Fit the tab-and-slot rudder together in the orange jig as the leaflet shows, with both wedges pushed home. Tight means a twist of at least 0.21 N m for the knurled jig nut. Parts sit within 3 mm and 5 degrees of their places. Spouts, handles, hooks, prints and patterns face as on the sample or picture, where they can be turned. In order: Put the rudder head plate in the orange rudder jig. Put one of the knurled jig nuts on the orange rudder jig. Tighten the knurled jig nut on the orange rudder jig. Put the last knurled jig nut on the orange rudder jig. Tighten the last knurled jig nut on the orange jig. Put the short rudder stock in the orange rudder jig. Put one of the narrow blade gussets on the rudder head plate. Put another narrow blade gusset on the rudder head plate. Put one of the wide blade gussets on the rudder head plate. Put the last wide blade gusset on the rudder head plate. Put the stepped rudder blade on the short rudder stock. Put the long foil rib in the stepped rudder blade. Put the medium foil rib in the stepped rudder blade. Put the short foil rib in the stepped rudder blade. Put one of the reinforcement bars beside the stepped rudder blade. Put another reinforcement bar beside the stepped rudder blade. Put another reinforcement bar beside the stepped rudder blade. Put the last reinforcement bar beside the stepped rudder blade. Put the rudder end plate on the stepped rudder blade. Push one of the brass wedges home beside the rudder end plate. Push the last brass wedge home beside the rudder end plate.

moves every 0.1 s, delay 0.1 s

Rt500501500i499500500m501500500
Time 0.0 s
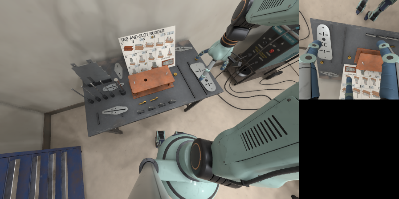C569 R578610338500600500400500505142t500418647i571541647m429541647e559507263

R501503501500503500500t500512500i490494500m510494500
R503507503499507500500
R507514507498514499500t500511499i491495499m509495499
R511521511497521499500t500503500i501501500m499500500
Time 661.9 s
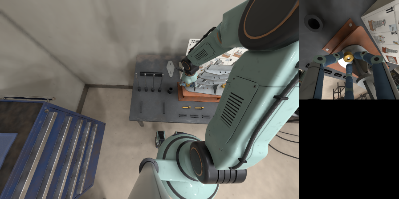C569 R569656340528596507592471526032t500476646i520512646m479512646e553521289

R500505499500496500500i502501501
R500502500t500497501
hold
hold
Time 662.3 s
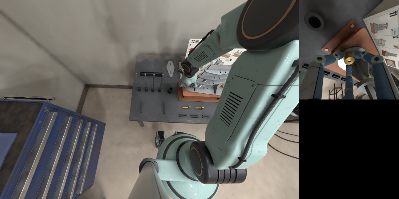C569 R569658340528596509591471530033t500476646i521512647m478512646e553522290

Rt500504500i495498500m504498500
Rt500504500
Rt500504500i495497500
Rt500504500i495497500m504498500
Rt500505500i495497500m505497500
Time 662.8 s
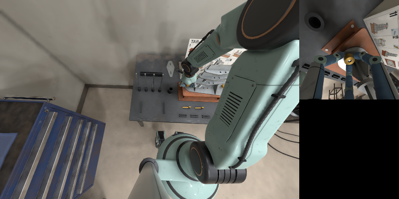C569 R569658340527596509591471530028t500477647i518511647m481511647e553522290

Ri495497500
Rt500506499i494496499m506497499
Rt500507499i493496499m507496499
Rt500508499i493496499
Ri492496499m507496499
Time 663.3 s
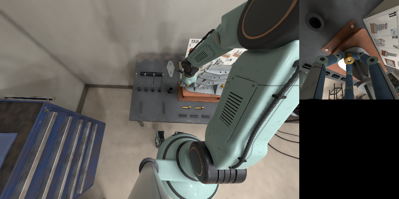C569 R569657340527596509591471530021t500480647i514508648m483510648e553522290

Rt500504498i492496496m507496497
Rt500510494i483490489m515491490
Rt500519491i474485482m524485484
Rt500520490i472484481m526485483
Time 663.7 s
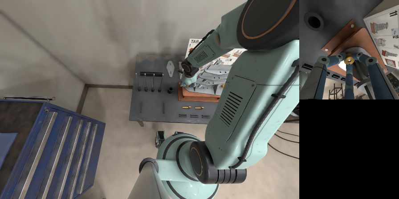C569 R569658340527596509591471530016t500484646i513507648m486509647e553522290

Ri473486482
Rt500520490i472485481m526484483
Ri472485480m526483482
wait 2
R501500501500509500500
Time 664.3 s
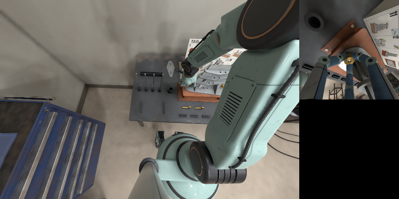C569 R569658340527596509591471530015t500485646i513506648m486509648e553522291

R500500501500517500500
R500500501500519499500
R500500501500519499500i470488480
R500500500500519500500t500517491i474492485m522482484
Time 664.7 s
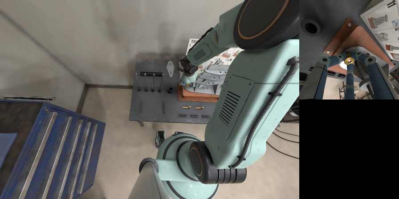C569 R569658340529596503595471512014t500485646i513503647m487511648e553524292

R500500500500518500500t500518491i472493484m523478482
R501500500500512499500t500516491i473496485m519477483
Rt500518490i471496483m520474481
Rt500518490i472491482m524478481
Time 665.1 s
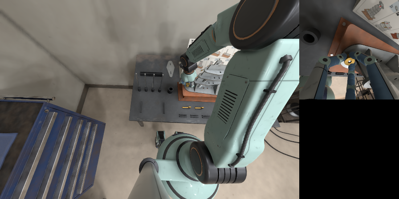C569 R569658340529596497595471489014t500486646i513500647m489514648e553525294

R500499498i473491482m524478481
R500500500500500500500t500519490
hold
Ri473494483
hold
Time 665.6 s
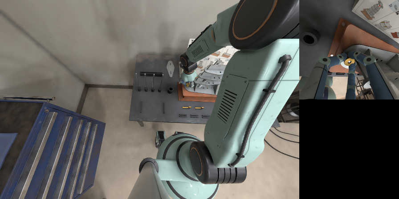C569 R569658341528596497595471488015t500486646i513499646m489516648e553525294

R500500500500500500500m522475481
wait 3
Rt500518490i474493484m525475480
Rt500509496i487497494m513488493
Rt500498500i501501500m500501500
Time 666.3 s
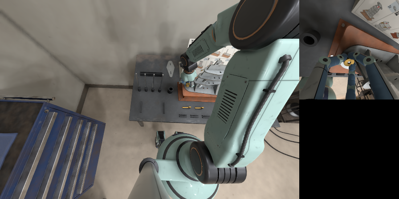C569 R569658341528596497595472487014t500487645i510498645m488517648e553525294

Rt500496501i504502501m498501500
Rt500495500i505503500m496502499
Rt500488500i513511500m490501499
Rt500483500i517516500m484502499
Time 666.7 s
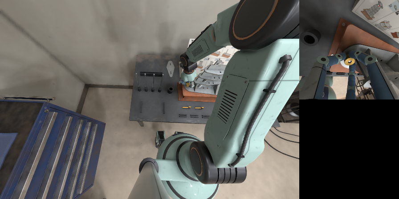C569 R569658341528596497595471488023t500482646i516500646m485519648e553525294

Ri513515500m487500499
Rm491499499
hold
Rm499498500
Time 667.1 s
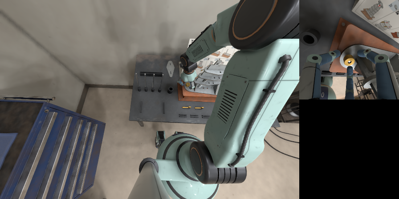C569 R569658341528596497595471488052t500466646i530516646m471519647e553525294

hold
Ri500501500m500499500
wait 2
R500495498
R500490496499499499500
R499488497
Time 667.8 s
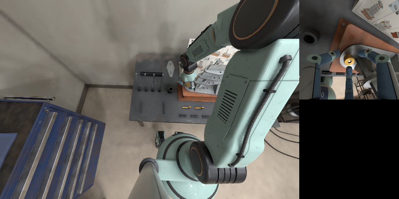C569 R569657340529596497595471488053t500466646i530517646m470517647e553525293

R497487498500498500500
R496489499500498500500
R496491500
R498495500
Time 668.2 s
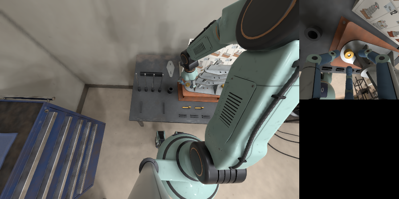C569 R568652340529596497595470490053t500466646i530517646m470517647e552522290

hold
R500500500500499500500
hold
Rt500505501i495498501m505497500
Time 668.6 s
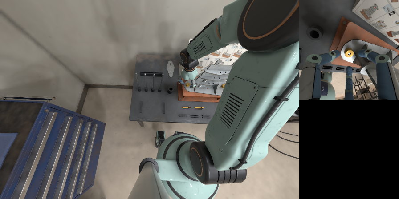C569 R567651340529596497595470491053t500466646i530517646m470517647e552521289

R501502500500496500500t500510501i491495501
R502504501500491500500t500509500i492495500
R503506501500486500500i495497500m505497500
R503508500500484500500i498499499m502499499
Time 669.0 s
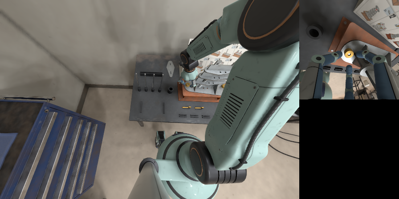C569 R568652340530596499596470497039t500474647i524514647m475515647e552521289

R503508500500485500500t500506498i492496497m508496497
R502508501500488500500t500501500i499500500m502499500
R501510500500491500500t500504499i494496498m506496499
R501510499500494500500t500497501i503501501m499500501
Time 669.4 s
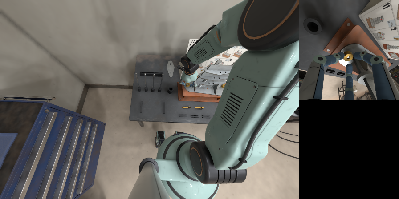C569 R569655340529596505594470518028t500478645i518511645m480512645e553522290

R501506500t500498501
Ri504502501m498501501
hold
Ri501501501
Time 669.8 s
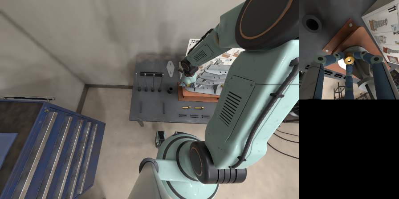C569 R569657340529596507593471523031t500477646i520511646m480512646e553523291

hold
hold
Rt500505500i495497500m504498500
R501501500501500500500
Rt500505500i495497500m504498500
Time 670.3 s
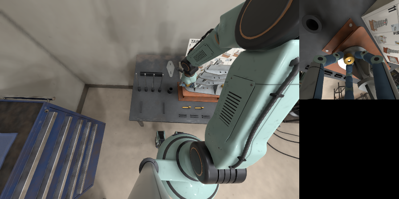C569 R569658340529596507593471523032t500476647i521512647m480512647e553523291

Rt500506500i495497500m505497500
R501501501t500507499i495497499
Rt500503499i494497499m505496499
Ri494497499m506496499
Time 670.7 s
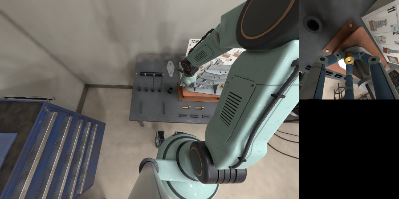C569 R569657340528596508593471523026t500478648i517509648m482511648e553522291

Rt500504498i497499498m504498498
Rt500510497i491495495m510494495
Rt500512495i488493492m513492492
Rt500512495i487493493m514491492
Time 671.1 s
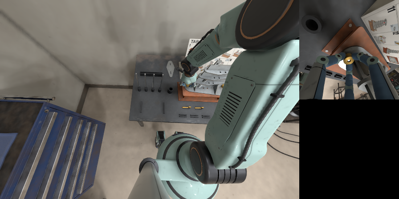C569 R569658340528596507593471523018t500482646i513507646m485509647e553523291

R501500500500502500500t500512494i486492492m516490491
R500500500500508500500
R500500500500513500500t500513494i484492491m517489490
R500500500500516500500t500515493i481492489m519487488
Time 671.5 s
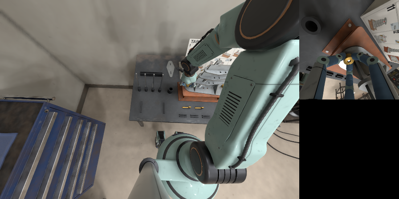C569 R569658340529596506594471518018t500483646i514506646m485511647e553523291

R500500500500517500500t500513495i484494492m516487490
R500500501500517500500t500514493i480494489m516484488
R500500501500516499500t500516492i477494487m518480486
R500500500500510499500t500516492i476495487m518479485
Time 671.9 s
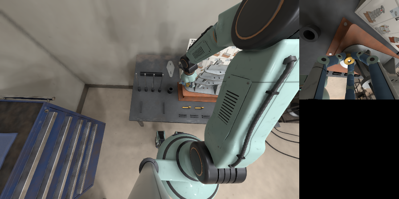C569 R569658340529596499596471495017t500484646i514504646m487513647e553525293

Ri476497488
Rm517476485
Ri475498487m516475485
R501500499499502500500t500517491i473498486m518474484
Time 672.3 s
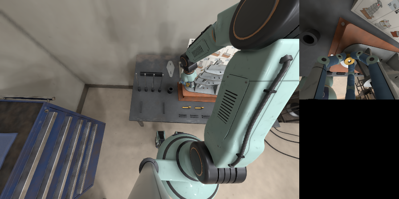C569 R569658340529596497595471487019t500483646i515503646m487515647e553525294

R501500500499509500500t500519490i471498484m519472482
R500500500500514499500i471499484m519471482
R500500499500511499500i470500484m519470481
Ri470502485
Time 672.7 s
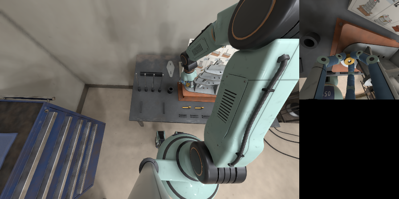C569 R569658341528596493593471476021t500483646i516503646m485515648e553526294

hold
Ri469503484
R500500500500500500500
hold
Rt501518491i469504485m522471480
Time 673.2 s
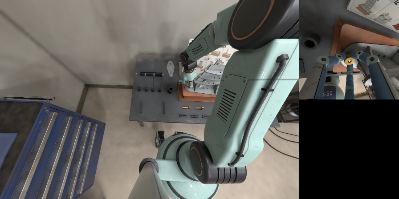C569 R569658341528596493592471475020t500483646i516503646m482513648e553526295

hold
Rt501514493i475502488m521477484
Rt500505498i491499497m509491496
Rt500499500i501500500m500501500
Rt500497500i503502500m498502500
Rt500495500i503503500m496502500
Rt500491500i507508500m494502499
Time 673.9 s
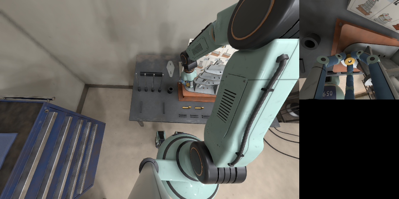C569 R569658341528596493592471474025t500481646i518503646m480514649e553526295

Rt500491500i507509500m496500498
Rt500494500i504507500m499499498
R500500500t500499501m501498499
Ri499502501
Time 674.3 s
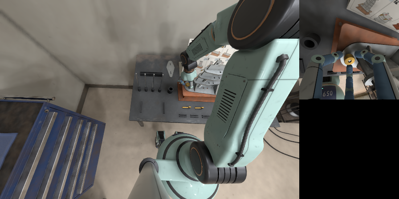C569 R569658341528596492592471474039t500473646i524511646m476515647e553526295

hold
Rt500501500
hold
R500499500
R501496499500501500500
R501492498
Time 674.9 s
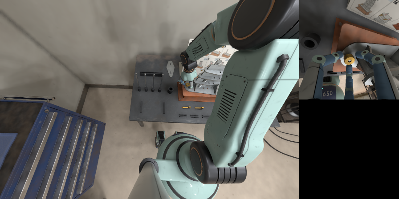C569 R569657340528596492592471474037t500474647i523513647m477514647e553526295

R499489499500499500500
R496487499500496500500
R496489500500495499500
R497492500499496499500
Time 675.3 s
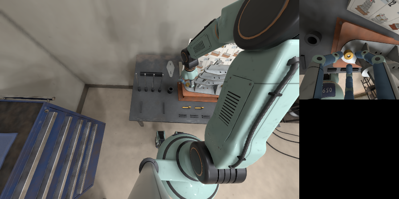C569 R568652340528596494593471477037t500474647i523513647m477514647e553523292

R498496500499498500500
hold
hold
R490498500
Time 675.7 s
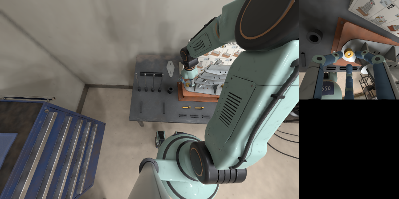C569 R567651340529595493593470479037t500474647i523513647m477514647e552522290

R479495501t500506500i495497500m505497500
R471493501500498501500
R468492501499496501500t500506500i495497500m505497500
R471488501497489503500t500505500i495497500m505497500
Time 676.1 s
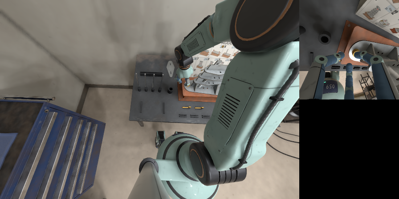C569 R558649340529596494594471481028t500479647i519511647m481511647e549521289

R475483500496480506500t500506498i493496497m507496497
R476479499495473508500t500501499i498499499m502499499
R474476499494469509500t500500499i499499500m501499500
R472475500494466510500t500499501
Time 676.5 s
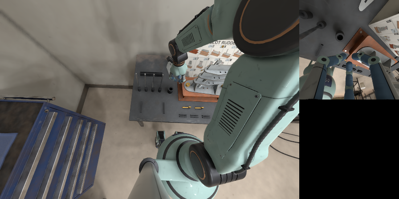C569 R546641340522597496597479514017t500483646i514508646m486508645e546518284

R471475500495465510500m499500501
R471474499497465509500
R472475500498466508500
R473476500498468508500
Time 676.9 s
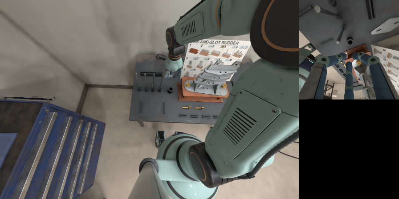C569 R533629340510599499578493562019t500483647i515508647m485509647e546513276

R476479500499471507500
R480483500500475506500
R485488500500481505500
R491499500500489503500
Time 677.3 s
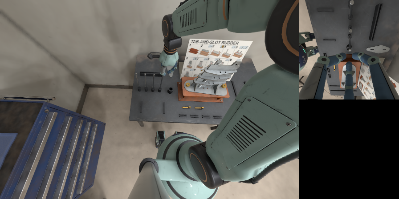C569 R523621340502600500548499588019t500483647i515508647m485509647e546511271

R496509500500495501500
R499509500
hold
hold
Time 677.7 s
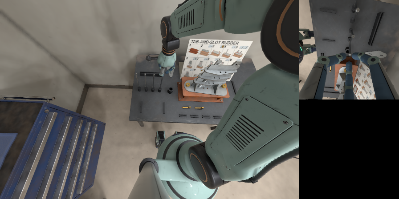C569 R521623340500600500541500591019t500483647i515508647m485509647e545511272

hold
R499507501
R498514501
R498516501
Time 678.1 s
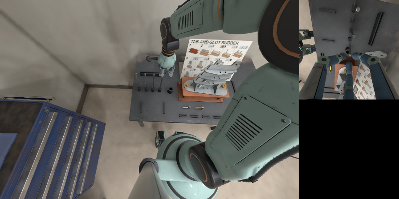C569 R521625340500600500541500591019t500483647i515508647m485509647e545511273

R499514501
R499508501
hold
R500500500
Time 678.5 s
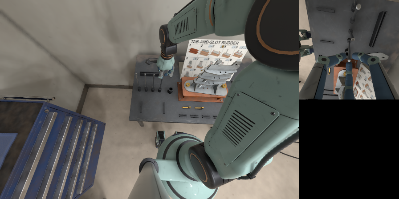C569 R521630341500600500541500591019t500483647i515508647m485509647e544513276

hold
Rt500505500i495498500m504498500
hold
Rt500505500i495497500m505497500
Rt500505500i495497500m505497500
Rt500505500i495497500m505497500
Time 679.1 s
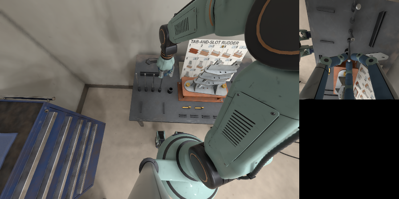C569 R521630341500600500541500591010t500487647i511507647m488507647e544513276

Rt500505500i495497500m505497500
Rt500502499i496498498m504498498
Rt500505496i492495494m508496494
Rt500509494i488493491m512493491
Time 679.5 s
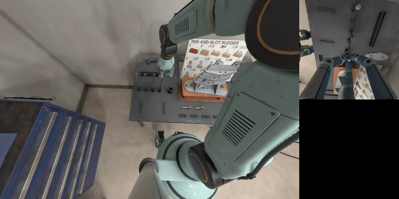C569 R521630341500600500541500591005t500490648i509505648m491505648e544513276

hold
Ri489494494m510494494
Ri490494494
hold
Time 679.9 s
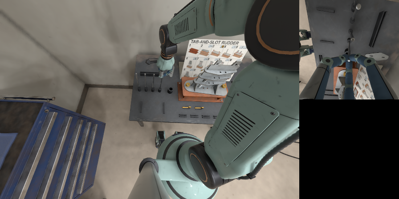C569 R521630341500600500541500591003t500490646i508504646m491505646e544513276

R500500500
hold
R500499500t500510494i487493491m513492492
R500495500t500516490i480489485m520488486
R500489500t500518489i477487483m522487483
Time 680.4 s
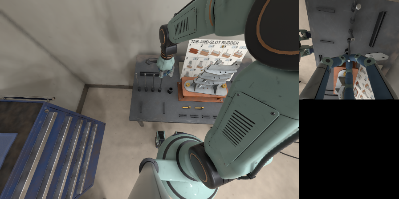C569 R521630341500600500541500591003t500491646i508504646m491505646e544513276

R500483500
R501476500
R502469500
R504463501500501500500
